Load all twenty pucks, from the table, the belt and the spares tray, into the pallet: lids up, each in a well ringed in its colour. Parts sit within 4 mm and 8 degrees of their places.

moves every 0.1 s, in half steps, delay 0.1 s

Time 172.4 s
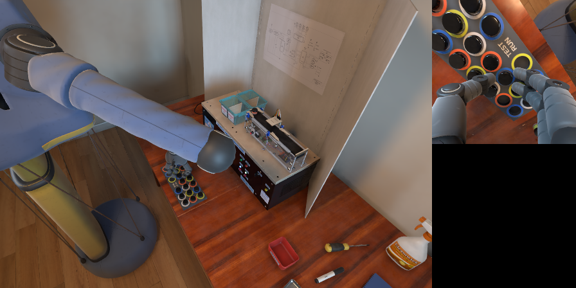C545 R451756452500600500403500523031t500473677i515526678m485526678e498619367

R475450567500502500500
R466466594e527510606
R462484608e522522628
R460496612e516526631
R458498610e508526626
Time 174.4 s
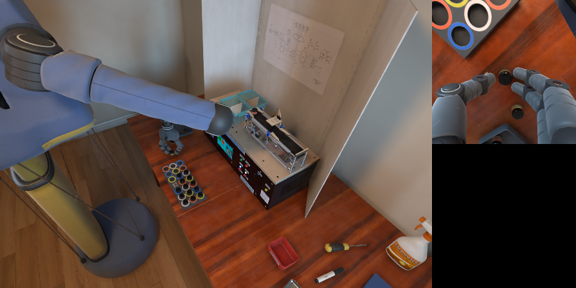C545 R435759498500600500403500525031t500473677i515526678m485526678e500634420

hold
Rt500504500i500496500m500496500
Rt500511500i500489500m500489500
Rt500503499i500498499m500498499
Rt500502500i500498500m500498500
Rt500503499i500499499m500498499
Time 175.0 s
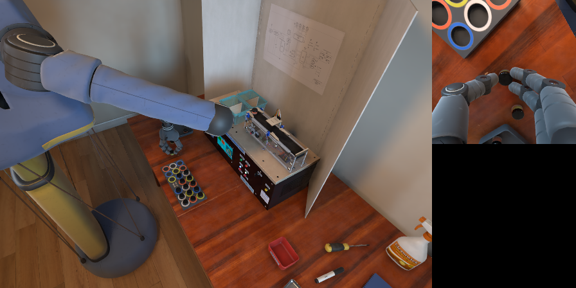C545 R435759498500600500403500525020t500478677i515521678m485520678e500634420

Rt500506498i500495499m500495499
Rt500509497i500493498m500493498
hold
R496496499t500507498
R496482499
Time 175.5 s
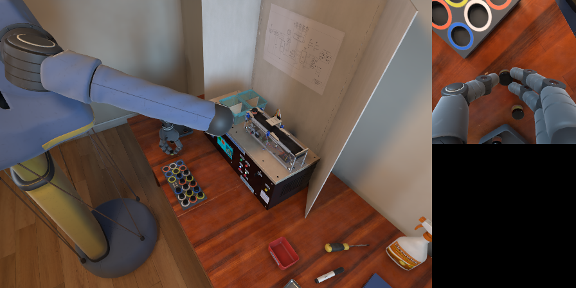C545 R435759498500600500403500525018t500480676i515520678m485519678e500634420

R499464496
R501446478e515466476
R504440452500502500500e518456452
R508456424
R510476405498502500500
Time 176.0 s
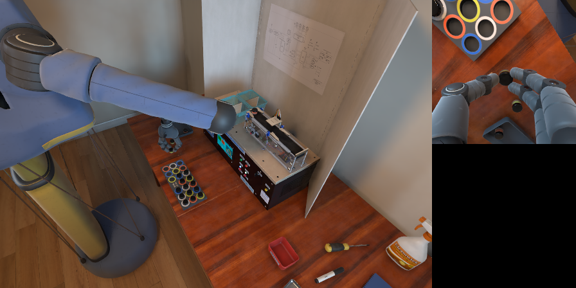C545 R436750493500600501403500526018t500480676i515520678m485519678e502628415

R509494396498502500500
R511498399
R511498399500502500500e489476378
R513498399500502500500
R510504403498502502500
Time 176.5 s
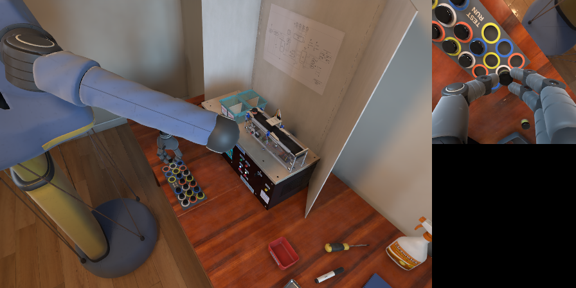C545 R439747467500600500404500527018t500480676i515520678m485519678e502622387

R510510406
R506520436500502500500
R504524468
R499518492
hold
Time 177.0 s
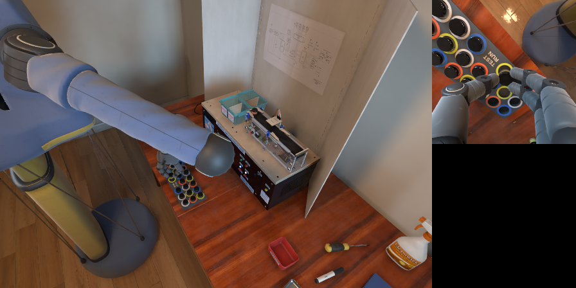C545 R442751447500600500404500529018t500480676i515520678m485519678e496620364

hold
hold
hold
hold
R498500500
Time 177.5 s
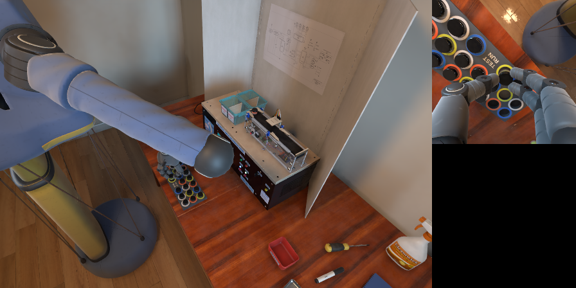C545 R442752447500600500404500529018t500480676i515520678m485519678e496620364

R498504500
R498506500
R498508502
R498510502
R498510500
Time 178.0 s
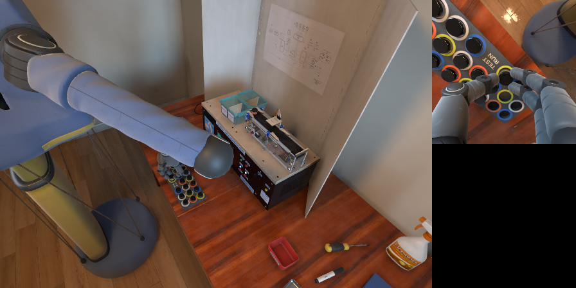C545 R442754447500600500404500529018t500480676i515520678m485519678e496621364

R498508500e498498498
R498508500
R498508502
R496508499
hold
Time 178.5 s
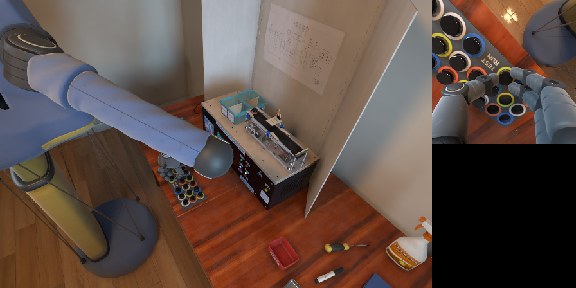C545 R442757447500600500404500529018t500480676i515520678m485519678e496622365

R498498500
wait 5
R496498501t500506498m500495498
Rt500502499i500498499m500498499
Rt500499500i500501500m500501500
R498496500t500498500i500502500m500502500
Rt500497500i500503500m500503500
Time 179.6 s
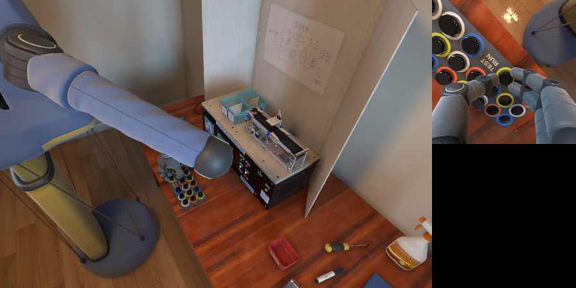C545 R442757447500600500404500529019t500479676i515521678m485520678e496622365

Rt500496500i500504500m500504500
hold
Rt500497500m500503500
hold
hold
Rt500499500m500501500
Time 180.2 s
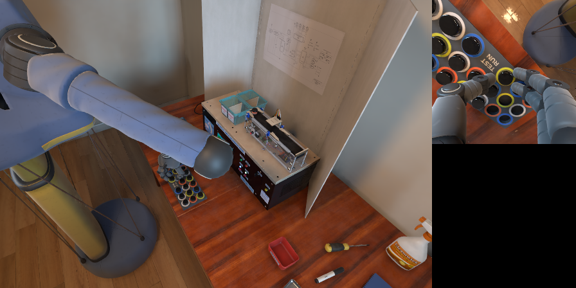C545 R442757447500600500404500529030t500473676i515526678m485525678e496622364

R498484502
R498468504
R498454528500498500500
R501450559500496500500
R505462587498494500500
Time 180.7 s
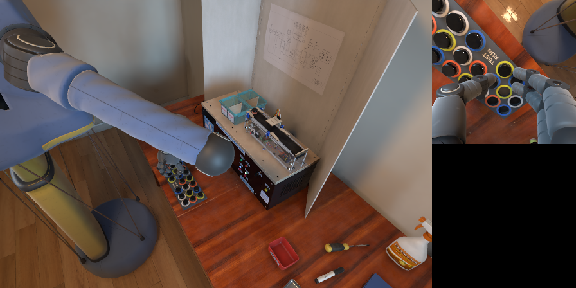C545 R442750451500600501404499528031t500473676i515526678m485526678e497620366

R507482602498494500500e527506606
R507494608e522510610
R509498608500496498500e517510605
R507498606500494498500
R505496603500494500500
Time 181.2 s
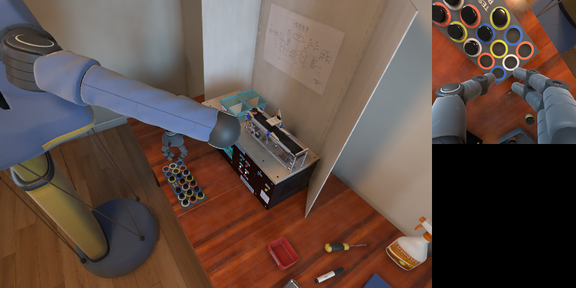C545 R445747478500600500403500524031t500473676i515526678m485526678e503622392

R507496608500496500500
R507496608500496500500
R507496606500494498500
R507498604500494498500e495500590
R507498604500494500500e491500588
